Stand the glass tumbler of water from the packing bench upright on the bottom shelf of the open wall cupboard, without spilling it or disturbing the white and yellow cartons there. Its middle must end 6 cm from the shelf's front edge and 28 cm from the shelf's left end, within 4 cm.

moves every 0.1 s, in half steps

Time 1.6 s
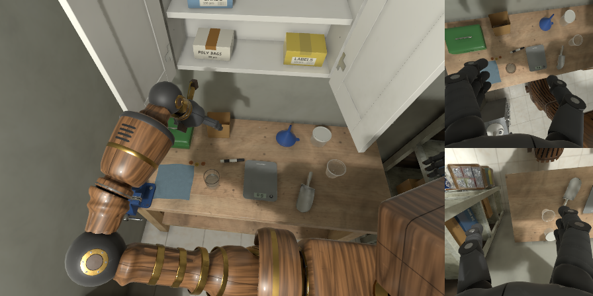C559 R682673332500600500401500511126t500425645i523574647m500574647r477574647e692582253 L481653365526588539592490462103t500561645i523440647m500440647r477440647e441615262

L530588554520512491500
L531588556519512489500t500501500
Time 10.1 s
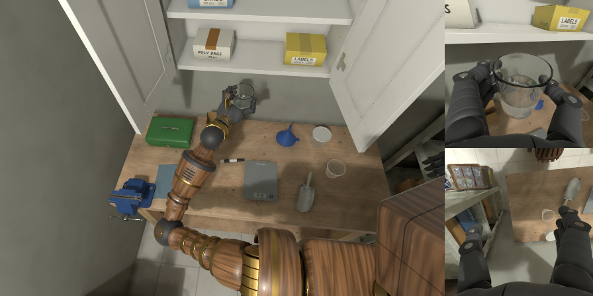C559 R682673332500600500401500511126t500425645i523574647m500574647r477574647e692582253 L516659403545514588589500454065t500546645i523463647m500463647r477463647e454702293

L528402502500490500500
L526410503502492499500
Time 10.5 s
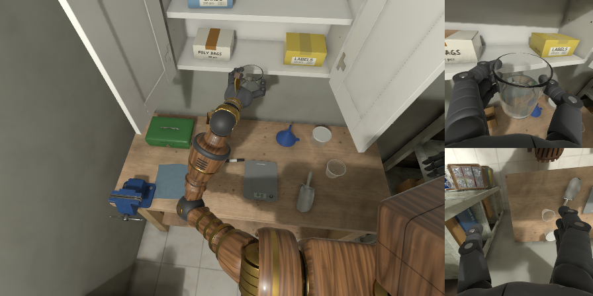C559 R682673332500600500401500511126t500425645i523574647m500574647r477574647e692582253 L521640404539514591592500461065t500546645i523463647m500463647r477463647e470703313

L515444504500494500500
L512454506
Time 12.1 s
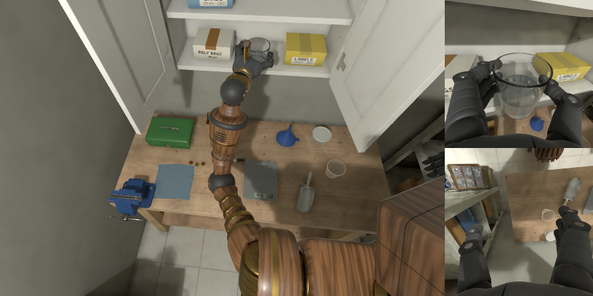C559 R682673332500600500401500511126t500425645i523574647m500574647r477574647e692582253 L527629425536514592593500463065t500546645i523463647m500463647r477463647e496697333

L511502555500498500500
L509502547
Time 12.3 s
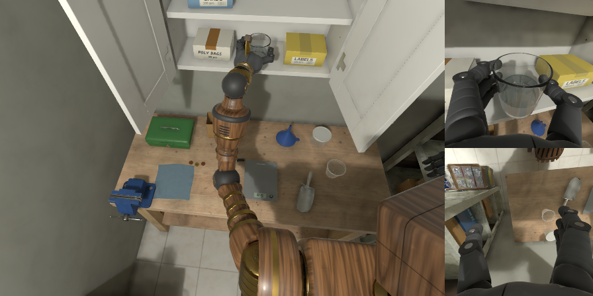C559 R682673332500600500401500511126t500425645i523574647m500574647r477574647e692582253 L528630431536514592593500464065t500546645i523463647m500463647r477463647e501696335

L506502537
L505504529
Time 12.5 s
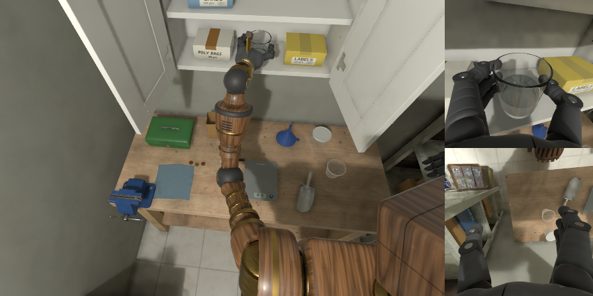C559 R682673332500600500401500511126t500425645i523574647m500574647r477574647e692582253 L529631436536514592593500464065t500546645i523463647m500463647r477463647e503694336

L502506519
L502506513
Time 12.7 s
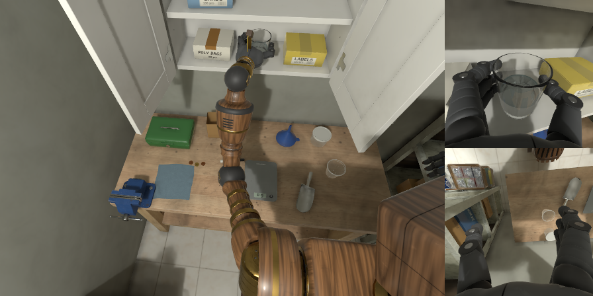C559 R682673332500600500401500511126t500425645i523574647m500574647r477574647e692582253 L529631438536514592593500464065t500546645i523463647m500463647r477463647e504694336

hold
L500498500
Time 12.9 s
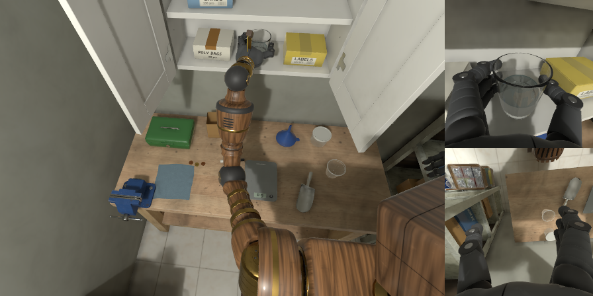C559 R682673332500600500401500511126t500425645i523574647m500574647r477574647e692582253 L529632440536514592593500464065t500546645i523463647m500463647r477463647e505694336

hold
hold
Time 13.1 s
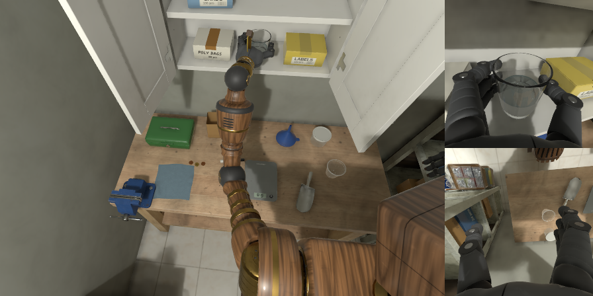C559 R682673332500600500401500511126t500425645i523574647m500574647r477574647e692582253 L529632440536514592593500464065t500546645i523463647m500463647r477463647e505694336

hold
hold
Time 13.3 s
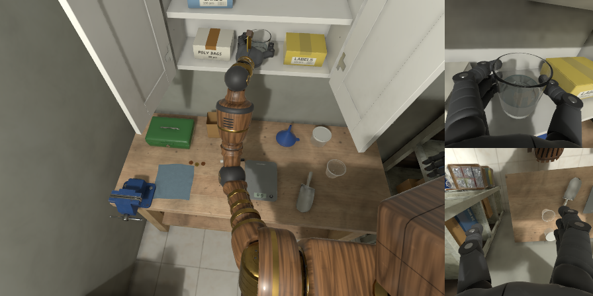C559 R682673332500600500401500511126t500425645i523574647m500574647r477574647e692582253 L529632440536514592593500464065t500546645i523463647m500463647r477463647e505694336

L500496496
L499494494
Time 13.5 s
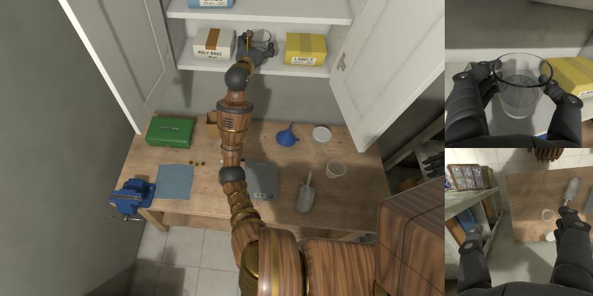C559 R682673332500600500401500511126t500425645i523574647m500574647r477574647e692582253 L529632439536514592593500464065t500546645i523463647m500463647r477463647e505694336

hold
hold
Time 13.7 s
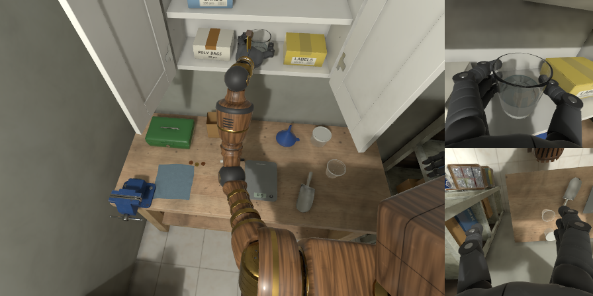C559 R682673332500600500401500511126t500425645i523574647m500574647r477574647e692582253 L529632439536514592593500464065t500546645i523463647m500463647r477463647e504694336

hold
L501498497
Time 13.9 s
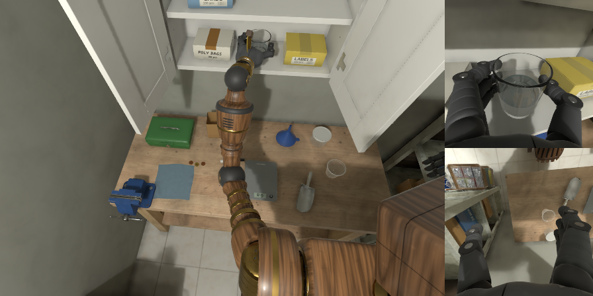C559 R682673332500600500401500511126t500425645i523574647m500574647r477574647e692582253 L529632439536514592593500464065t500546645i523463647m500463647r477463647e504694336

L501502497
L501506497
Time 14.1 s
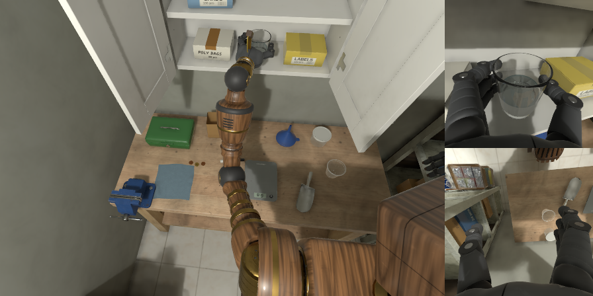C559 R682673332500600500401500511126t500425645i523574647m500574647r477574647e692582253 L529632439536514592593500464065t500546645i523463647m500463647r477463647e504695336

L499506498
L499504498
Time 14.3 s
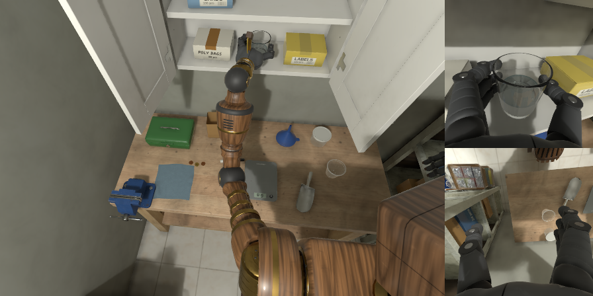C559 R682673332500600500401500511126t500425645i523574647m500574647r477574647e692582253 L529633439536514592593500464065t500546645i523463647m500463647r477463647e504695336

L501504497
L501506497
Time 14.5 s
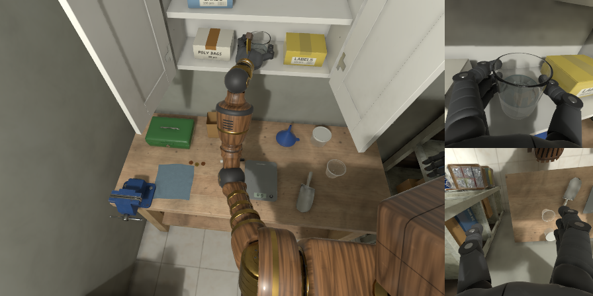C559 R682673332500600500401500511126t500425645i523574647m500574647r477574647e692582253 L529634439536514592593500464065t500546645i523463647m500463647r477463647e504696335

L501508497
L499496498
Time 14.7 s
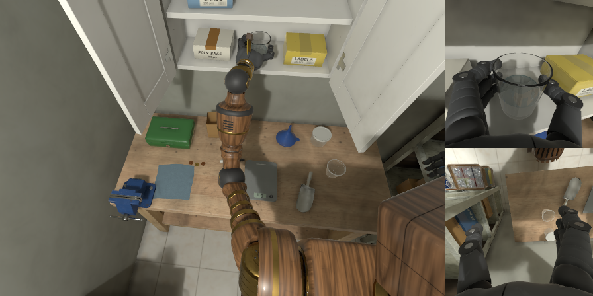C559 R682673332500600500401500511126t500425645i523574647m500574647r477574647e692582253 L529634439536513593593500464065t500546645i523463647m500463647r477463647e504696335

L500496500
hold
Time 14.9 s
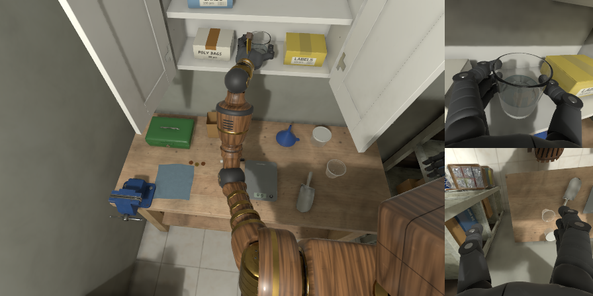C559 R682673332500600500401500511126t500425645i523574647m500574647r477574647e692582253 L529634439536514592593500464065t500546645i523463647m500463647r477463647e504696336

hold
hold
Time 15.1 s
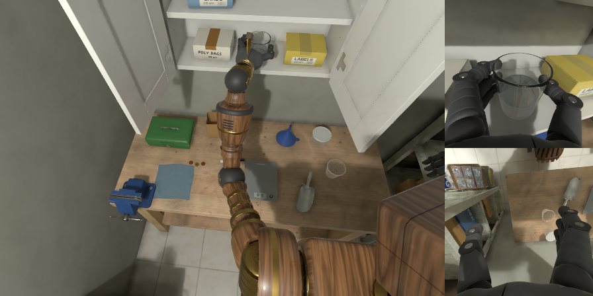C559 R682673332500600500401500511126t500425645i523574647m500574647r477574647e692582253 L529634439536514592593500464065t500546645i523463647m500463647r477463647e504696336

hold
L499498498t500481498i500512498m500512498r500512498
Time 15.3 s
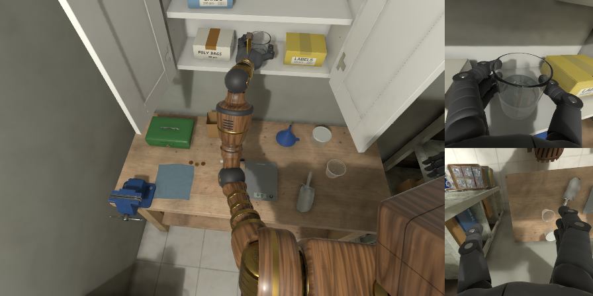C559 R682673332500600500401500511126t500425645i523574647m500574647r477574647e692582253 L529634439536514592593500464065t500546645i523463647m500463647r477463647e504696336

Lt500497500i500502500m500502500r500502500
Lt500501500i500499500m500499500r500499500
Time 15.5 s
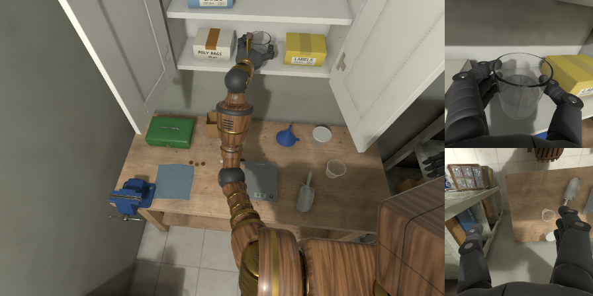C559 R682673332500600500401500511126t500425645i523574647m500574647r477574647e692582253 L529634439536514592593500464067t500547645i523462647m500462647r477463647e504696336

Lt500502500i500497500m500497500r500497500
Lt500502500i500496500m500496500r500496500
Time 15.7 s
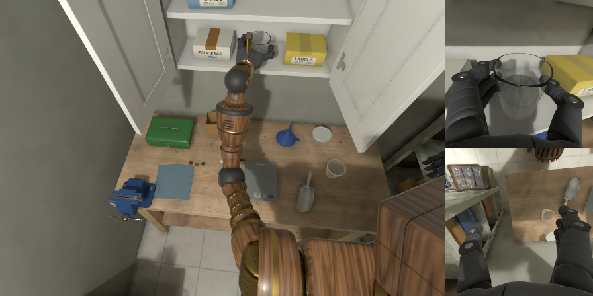C559 R682673332500600500401500511126t500425645i523574647m500574647r477574647e692582253 L529634439536514592593500464070t500548645i523461647m500461647r477461647e504696336

Lt500505500i500491500m500491500r500491500
Lt500508500i500490500m500490500r500489500
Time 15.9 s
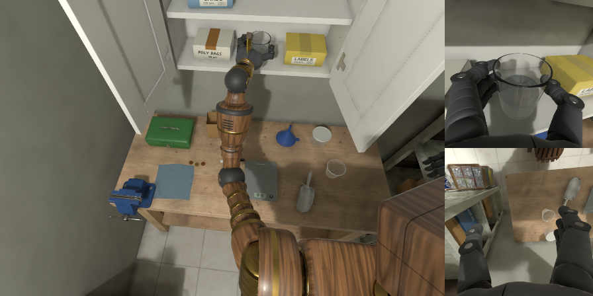C559 R682673332500600500401500511126t500425645i523574647m500574647r477574647e692582253 L529634439536514592593500464074t500550645i523458647m500458647r477458647e504696336

Lt500504500r500492500
Lt500500501
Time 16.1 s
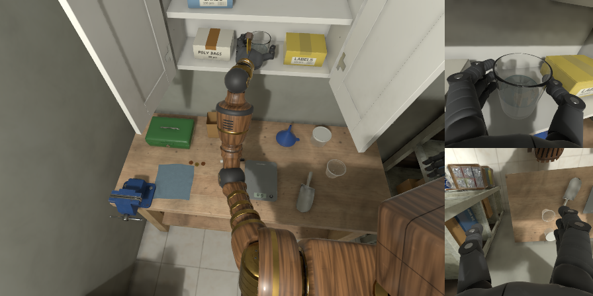C559 R682673332500600500401500511126t500425645i523574647m500574647r477574647e692582253 L529634439536514592593500464085t500554645i523451647m500451647r477451647e504696336

Lt500498500
L500500496t500503500i500494500m500494500r500494500
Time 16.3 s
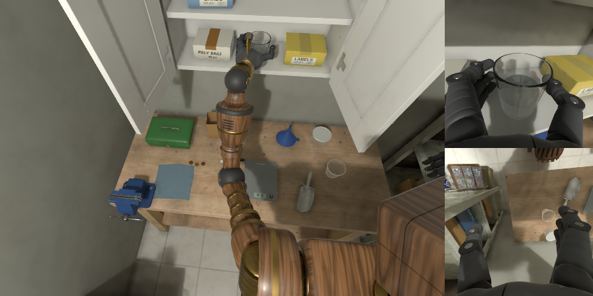C559 R682673332500600500401500511126t500425645i523574647m500574647r477574647e692582253 L529634439536514592593500464085t500553645i523450647m500450647r477450647e504696336

L498500486t500505500i500493500m500493500r500494500
L493498472i500495500
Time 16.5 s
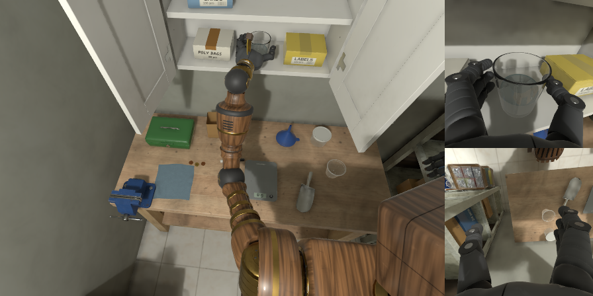C559 R682673332500600500401500511126t500425645i523574647m500574647r477574647e692582253 L529634438535514592593500464091t500555645i523446647m500446647r477446647e503696335

L491496458
L489496445m500499500
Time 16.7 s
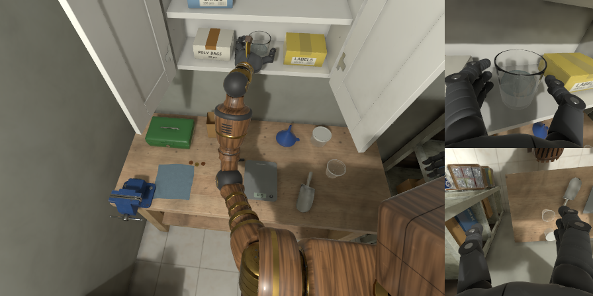C559 R682673332500600500401500511126t500425645i523574647m500574647r477574647e692582253 L528634433535514593593500464095t500557645i523445647m500444647r477445647e501698334

L487496431
L487494422
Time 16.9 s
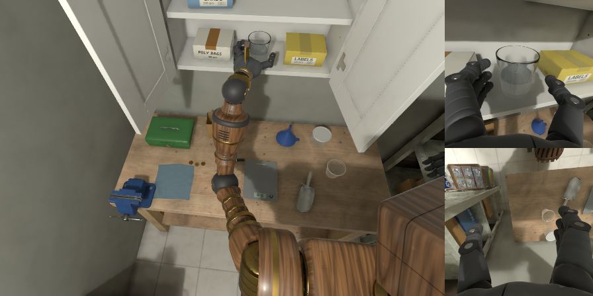C559 R682673332500600500401500511126t500425645i523574647m500574647r477574647e692582253 L527633426535514593593500464096t500557645i523445647m500444647r477445647e497700331

L489494417
L491494420
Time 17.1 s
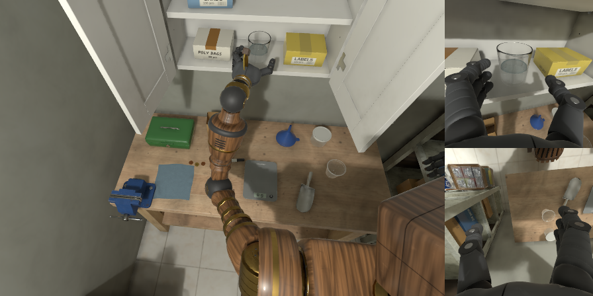C559 R682673332500600500401500511126t500425645i523574647m500574647r477574647e692582253 L525633417535513593594500465096t500557645i523445647m500444647r477445647e491702328

L492494433
L495496447
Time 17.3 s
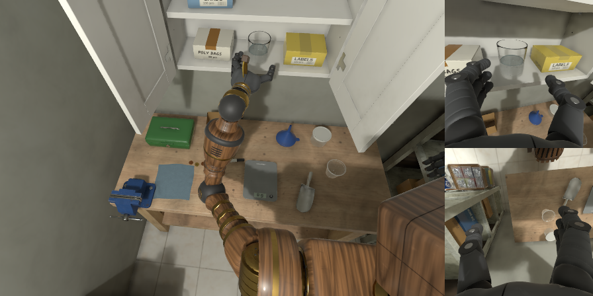C559 R682673332500600500401500511126t500425645i523574647m500574647r477574647e692582253 L525632409535513593594500465096t500558645i523445647m500444647r477444647e485702325

L498496463
L498498477
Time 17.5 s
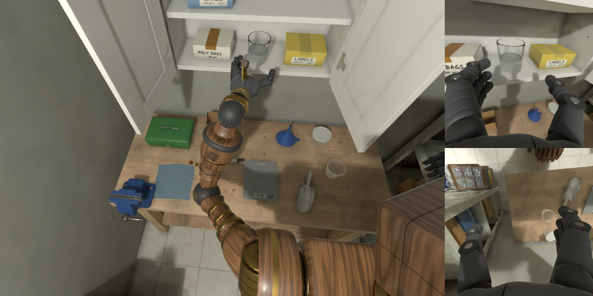C559 R682673332500600500401500511126t500425645i523574647m500574647r477574647e692582253 L524632405535514593593500464096t500558645i523445647m500444647r477444647e481702323

hold
hold
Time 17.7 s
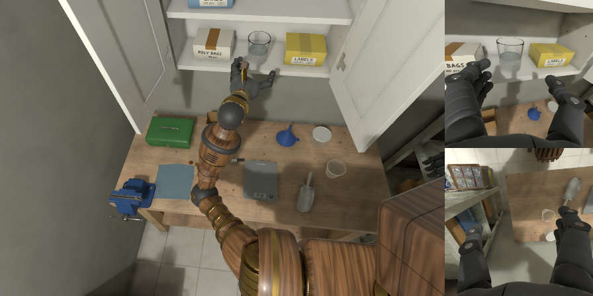C559 R682673332500600500401500511126t500425645i523574647m500574647r477574647e692582253 L524632404535514593593500464096t500558645i523445647m500444647r477444647e480701322

hold
hold
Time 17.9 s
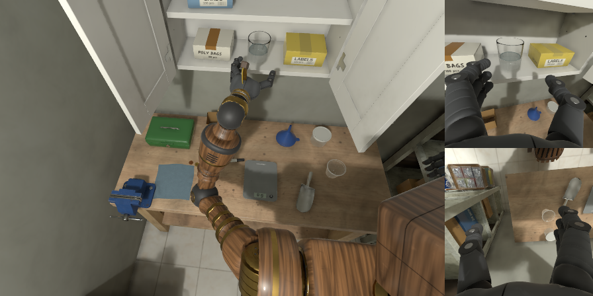C559 R682673332500600500401500511126t500425645i523574647m500574647r477574647e692582253 L524632404535514592593500464096t500558645i523445647m500444647r477444647e480701322

hold
hold
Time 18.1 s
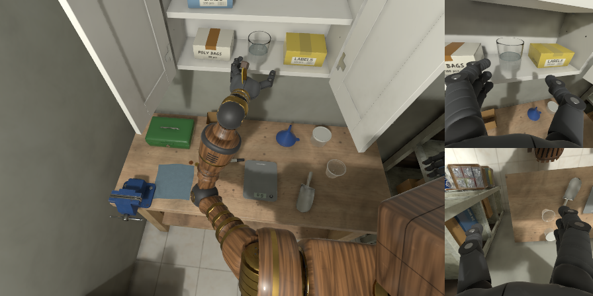C559 R682673332500600500401500511126t500425645i523574647m500574647r477574647e692582253 L524632404536514592593500464096t500558645i523445647m500444647r477444647e480701322

L500498500
hold
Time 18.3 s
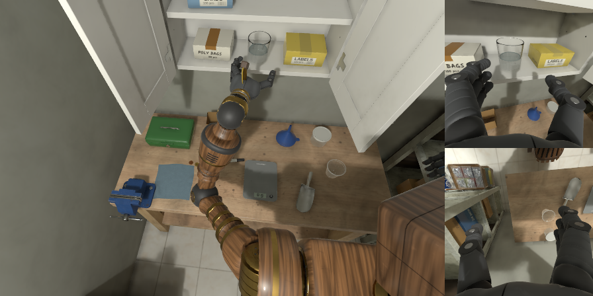C559 R682673332500600500401500511126t500425645i523574647m500574647r477574647e692582253 L524632404536514592593500464096t500558645i523445647m500444647r477444647e480701322

hold
hold
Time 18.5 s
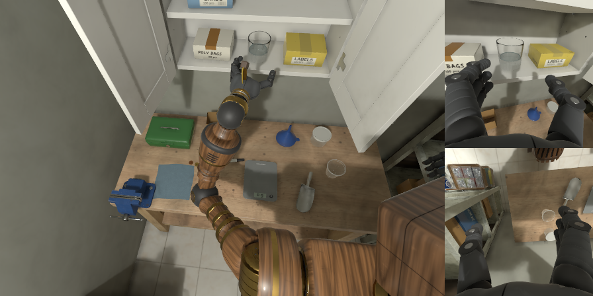C559 R682673332500600500401500511126t500425645i523574647m500574647r477574647e692582253 L524632404536514592593500464096t500558645i523445647m500444647r477444647e480701322

done
